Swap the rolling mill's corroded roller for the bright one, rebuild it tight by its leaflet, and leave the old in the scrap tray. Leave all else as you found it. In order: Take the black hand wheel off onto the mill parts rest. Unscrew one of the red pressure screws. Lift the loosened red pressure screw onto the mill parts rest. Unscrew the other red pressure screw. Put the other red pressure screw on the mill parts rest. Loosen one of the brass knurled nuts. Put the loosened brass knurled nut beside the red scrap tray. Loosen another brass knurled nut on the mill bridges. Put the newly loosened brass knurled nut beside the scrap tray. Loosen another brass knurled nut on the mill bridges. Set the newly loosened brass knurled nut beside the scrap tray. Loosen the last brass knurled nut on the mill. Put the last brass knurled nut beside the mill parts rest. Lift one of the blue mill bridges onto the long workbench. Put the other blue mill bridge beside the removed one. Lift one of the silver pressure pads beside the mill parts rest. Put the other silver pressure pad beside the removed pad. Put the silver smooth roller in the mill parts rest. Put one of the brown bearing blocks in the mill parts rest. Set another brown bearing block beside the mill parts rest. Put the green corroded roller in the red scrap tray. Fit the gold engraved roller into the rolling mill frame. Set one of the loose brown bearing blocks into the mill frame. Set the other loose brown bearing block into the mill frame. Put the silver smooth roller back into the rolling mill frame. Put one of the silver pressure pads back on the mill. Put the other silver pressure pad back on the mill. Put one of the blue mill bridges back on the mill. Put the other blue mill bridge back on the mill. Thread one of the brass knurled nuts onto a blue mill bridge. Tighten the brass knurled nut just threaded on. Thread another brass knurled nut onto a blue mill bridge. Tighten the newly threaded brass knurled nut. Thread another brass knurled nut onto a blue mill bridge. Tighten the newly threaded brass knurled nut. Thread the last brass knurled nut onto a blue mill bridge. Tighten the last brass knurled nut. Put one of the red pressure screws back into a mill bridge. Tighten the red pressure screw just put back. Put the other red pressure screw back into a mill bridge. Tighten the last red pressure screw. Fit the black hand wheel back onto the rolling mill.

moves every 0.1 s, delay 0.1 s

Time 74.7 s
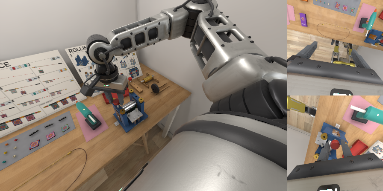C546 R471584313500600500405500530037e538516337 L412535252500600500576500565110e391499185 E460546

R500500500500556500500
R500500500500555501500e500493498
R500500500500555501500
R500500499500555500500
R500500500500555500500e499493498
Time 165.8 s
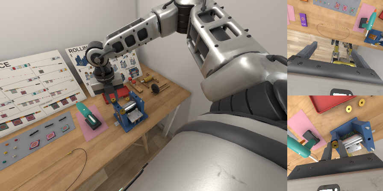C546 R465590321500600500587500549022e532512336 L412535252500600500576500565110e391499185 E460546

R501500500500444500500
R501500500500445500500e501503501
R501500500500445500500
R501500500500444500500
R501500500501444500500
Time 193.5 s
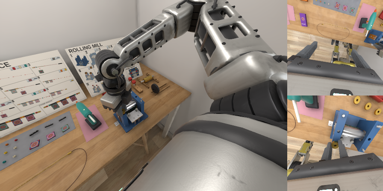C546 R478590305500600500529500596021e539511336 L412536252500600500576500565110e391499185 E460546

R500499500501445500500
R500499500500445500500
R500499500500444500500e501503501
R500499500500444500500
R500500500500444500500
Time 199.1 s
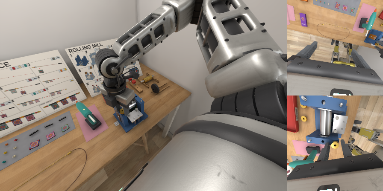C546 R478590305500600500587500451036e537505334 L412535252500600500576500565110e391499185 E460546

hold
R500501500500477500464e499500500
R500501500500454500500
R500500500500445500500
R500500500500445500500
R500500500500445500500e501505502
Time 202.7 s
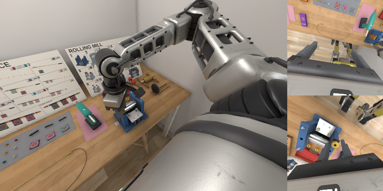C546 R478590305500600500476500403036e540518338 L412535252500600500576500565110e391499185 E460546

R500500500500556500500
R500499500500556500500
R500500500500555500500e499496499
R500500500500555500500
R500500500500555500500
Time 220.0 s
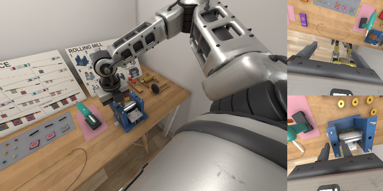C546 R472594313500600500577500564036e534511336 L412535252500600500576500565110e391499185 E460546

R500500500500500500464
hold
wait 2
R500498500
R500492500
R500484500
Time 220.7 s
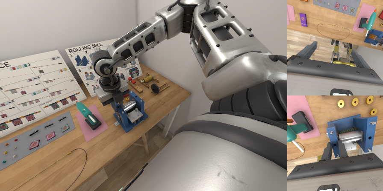C546 R472594313500600500577500564022e534511336 L412535252500600500576500565110e391499185 E460546

R500480500
R500479500
R500480501
R502481502
R515484509
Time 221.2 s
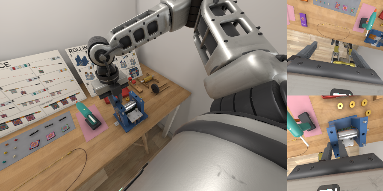C546 R472584313500600500577500564022e537508335 L412535252500600500576500565110e391499185 E460546

R530488518
R541494525
R545500527e552512495
R545505527e552516492
R546507528e550521489
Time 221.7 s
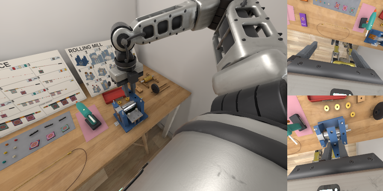C546 R488579323500600500577500564022e558510334 L412535252500600500576500565110e391499185 E460546

R546509528e548529487
R545511528e545532484
R545514528
R545516527
R543519526
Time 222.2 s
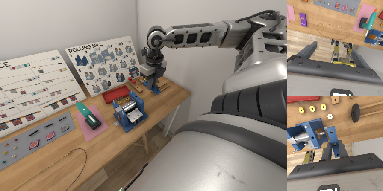C546 R512584338499600500576500564022e584525326 L412535252500600500576500565110e391499185 E460546

R542522526
R541525526
R539529524
R534535521
R528540518
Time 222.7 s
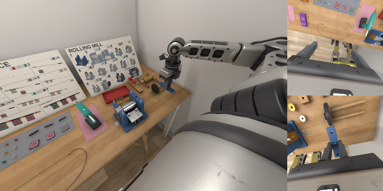C546 R535597352500600500576500564022e597537315 L412535252500600500576500565110e391499185 E460546

R519541512
R511538507
R505528503
R501517501
R500507500
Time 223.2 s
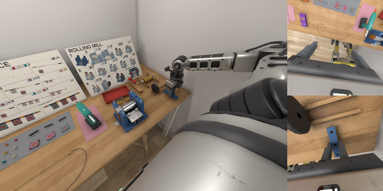C546 R545618357500600500576500564022e596537315 L412535252500600500576500565110e391499185 E460546

R499501500
hold
hold
R500500500500500500515
hold
hold
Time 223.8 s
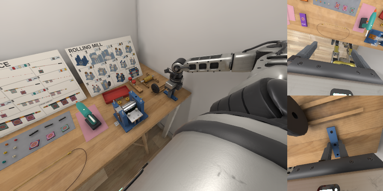C546 R544620358500600501576500564036e596537315 L412535252500600500576500565110e391499185 E460546

hold
R500498500
R500489500
R498479499
R492471496
R485467491
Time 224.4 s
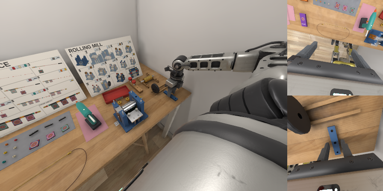C546 R544615358500600501577500564037e597538314 L412535252500600500576500565110e391499185 E460546

R476466487
R471466485
R467467483
R466469482
R465472481
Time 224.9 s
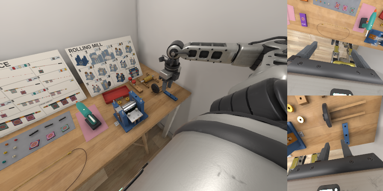C546 R531597351500600501577500564037e595535317 L412535252500600500576500565110e391499185 E460546

R464473481499500500500
R462475480
R461478479
R459484478
R458490478e463480518
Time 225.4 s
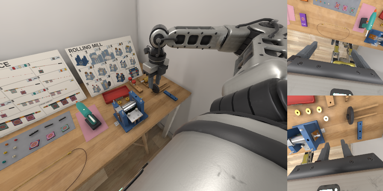C546 R509581339500600500577500564037e578525329 L412535252500600500576500565110e391499185 E460546

R460503479e462484516
R465516482e464493514
R477528487e473502510
R488532494e485506506
R496524498
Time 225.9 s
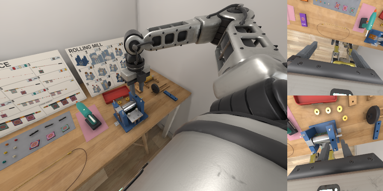C546 R492587329501600500577499564037e563521335 L412535252500600500576500565110e391499185 E460546

R499512500
R500505500
hold
hold
hold
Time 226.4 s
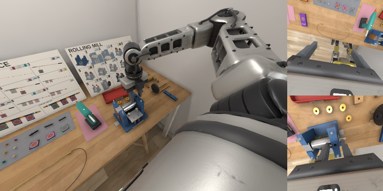C546 R491593329500600500577500564037e561523336 L412535252500600500576500565110e391499185 E460546

R500499500500500500464
hold
R500500500
hold
R500496500
R500488500
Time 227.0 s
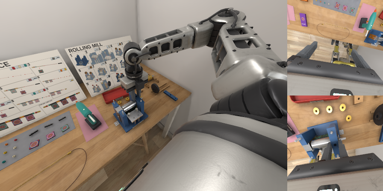C546 R491593329500600500577500564022e561523336 L412535252500600500576500565110e391499185 E460546

R500482500
R500480500
R500480500
R500480500
R509485504
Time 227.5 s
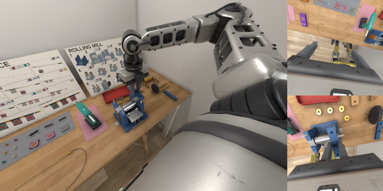C546 R491584329500600500576500564022e562520335 L412535252500600500576500565110e391499185 E460546

R524494510
R537505515
R543515518
R544522518
R544526517
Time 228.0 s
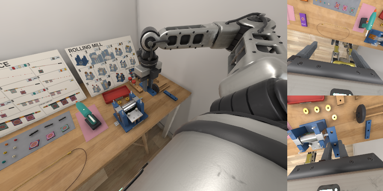C546 R507585336500600500577500564022e577525330 L412535252500600500576500565110e391499185 E460546

R542528517
R541530517
R538532516
R536535515
R530538512
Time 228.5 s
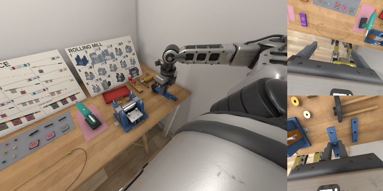C546 R529602345500600500577500564022e594535318 L412535252500600500576500565110e391499185 E460546

R521539509
R512533505
R505522502
R501511500
hold
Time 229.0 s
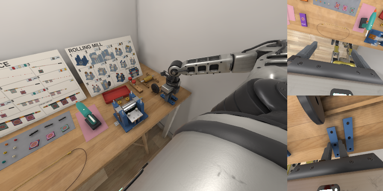C546 R538619348500600500576500564022e596537315 L412535252500600500576500565110e391499185 E460546

hold
R500500500500500500515
hold
hold
hold
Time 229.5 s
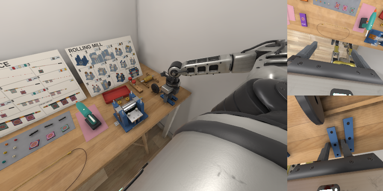C546 R538619348500600500576500564037e596537316 L412535252500600500576500565110e391499185 E460546

R500498499
R500490499
R498479499
R490470496502500501500
R481465490503500503500
R472465484504500503500
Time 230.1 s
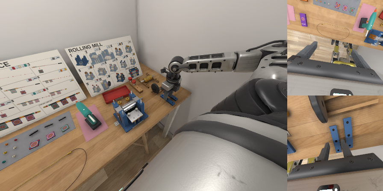C546 R536611347499600501577500564037e597537314 L412535252500600500576500565110e391499185 E460546

R465467480504500504500
R461470478505500504500
R460472477505500504500
R458475476505500504500
R457477476505500505500e470483524
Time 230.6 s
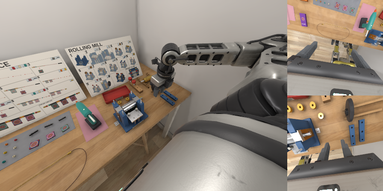C546 R517594337492599511577499564037e592534319 L412535252500600500576500565110e391499185 E460546

R456480475505500505500e465477525
R456482474505500505500e459478525
R456485474505500505500e452481523
R454489474504500505500e444479520
R454497473505500505500
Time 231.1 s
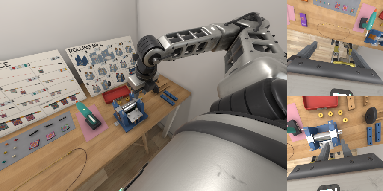C546 R493583323484596521577499564037e571524333 L412535252500600500576500565110e391499185 E460546

R456506475505500505500
R467520481504500504500
R479530488503500503500
R491530495
R498523499e493511502
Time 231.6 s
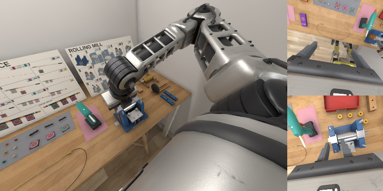C546 R474589311477593529577499564037e542522339 L412535252500600500576500565110e391499185 E460546

R500513500500500501500e498505501
hold
hold
hold
R501500500500500500464
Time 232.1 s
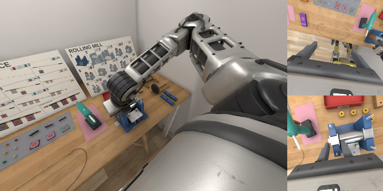C546 R473596311476593529577500564037e540525339 L412536252500600500576500565110e391499185 E460546

hold
hold
hold
R500498500
R500489500
R500479500
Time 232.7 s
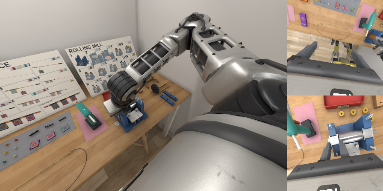C546 R473596311476593529577500564026e540525339 L412536252500600500576500565110e391499185 E460546

R500474500
R502475502
R512482511
R524490521
R534500528e556507491
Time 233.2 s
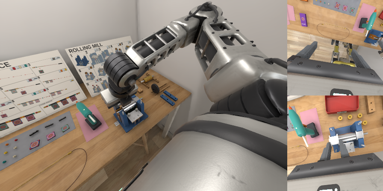C546 R475584313476593529577500564026e547520338 L412536252500600500576500565110e391499185 E460546

R538507531
R538512531
R538515531
R537517531
R536520530
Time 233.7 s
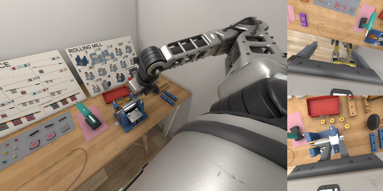C546 R495588329476593529577500564026e578528330 L412535252500600500576500565110e391499185 E460546

R535523529
R534526527
R531530525
R527533523
R520536517
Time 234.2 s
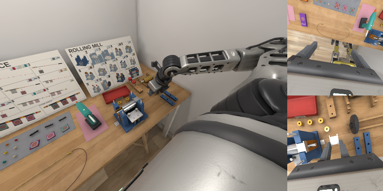C546 R513602345476593529577500564026e596536315 L412535252500600500576500565110e391499185 E460546

R513535510
R506527504
R502517501
R500507499
hold
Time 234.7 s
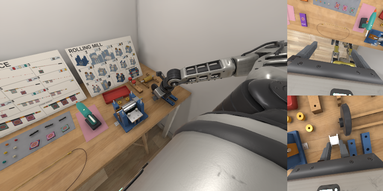C546 R520618350476593529577500564026e596537315 L412535252500600500576500565110e391499185 E460546

R500500500
hold
R500500500500500500510
hold
hold
hold
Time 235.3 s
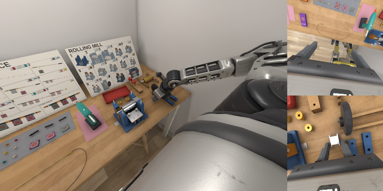C546 R520618350476593529577500564036e596537316 L412535252500600500576500565110e391499185 E460546

R500498500
R500491500
R499482500
R493472495
R486464489
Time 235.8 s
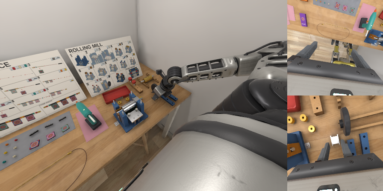C546 R518611349476593529577500564036e597537314 L412535252500600500576500565110e391499185 E460546

R479461483
R474461479
R471463477
R469466475
R467472473
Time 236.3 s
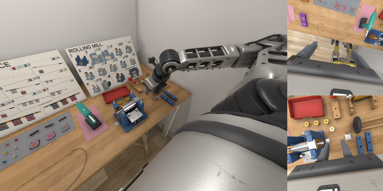C546 R506592339476593529577500564036e593535319 L412535252500600500576500565110e391499185 E460546

R466481472e460483528
R472502478e464487523
R482522485e471496515
R492528492
R497522498
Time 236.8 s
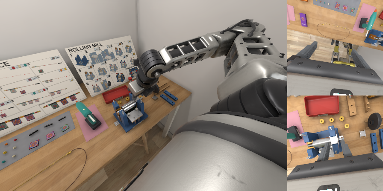C546 R493591327476593529577499564036e575528332 L412535252500600500576500565110e391498185 E460546

R500512500
hold
hold
hold
R500500500500500500464
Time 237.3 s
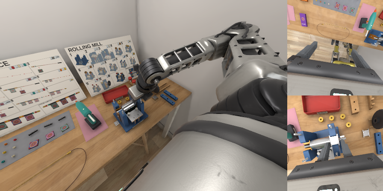C546 R492595327476593529577500564036e573530332 L412534252500600500576500565110e391499185 E460546

hold
hold
hold
R500495500
R500484500
R500476500
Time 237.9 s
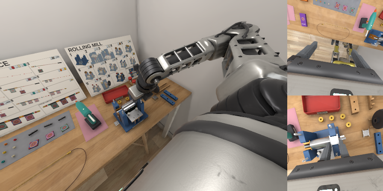C546 R492594327476593529577500564026e573530332 L412534252500600500576500565110e391499185 E460546

R500473500
R507483503
R520500508
R530517512
R533530513
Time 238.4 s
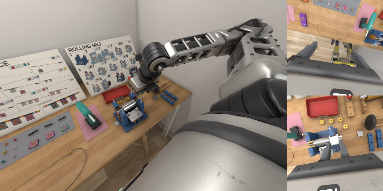C546 R496585329476593529577500564026e580529329 L412534252500600500576500565110e391499185 E460546

R532538513
R529542512
R524543509
R517541506
R510534503
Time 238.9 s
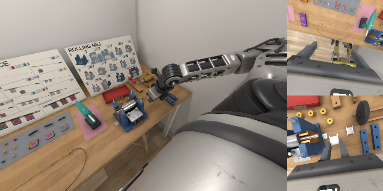C546 R512606335476593529577500564026e595536316 L412534252500600500576500565110e391499185 E460546

R504523501e495498506
R501512500
hold
hold
hold
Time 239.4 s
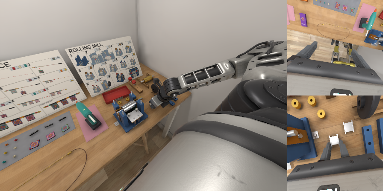C546 R515618336476593529577500564026e594537318 L412535252500600500576500565110e391499185 E460546

R499500500
hold
R500500500
R500500500500500500540
R500500500500500500540
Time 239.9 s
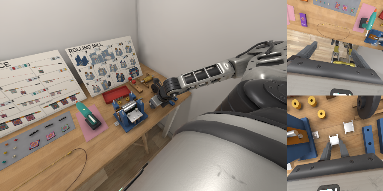C546 R515618336476593529577500564026e594537318 L412535252500600500576500565110e391499185 E460546

R500500500500500500540
R500500500500500500518
hold
hold
R500498500
R500495500
